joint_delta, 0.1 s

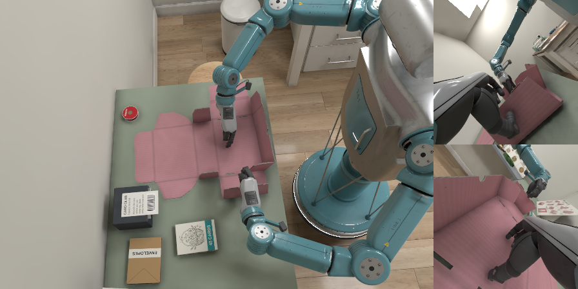R joints 96 24 -105 74 118 -41 -60, 568 -42 16, 15 1 -99, -4 100 1, 53, tips 13 -1 124, 14 90 125, 6 44 73. L joints 52 47 -44 82 128 -61 -86, 531 165 65, 16 -58 -80, -2 81 -59, 26, tips 16 -18 107, 16 -74 107, 6 -44 74. Torso joints 245. Base. Camera 603 563 1143, 0 -45 -89, -100 8 -4

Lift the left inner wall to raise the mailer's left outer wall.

R484494499484502498486496t502505501i501500500m500500500 L501496500495500499499499t500499500i500500500m500500501 B500500500
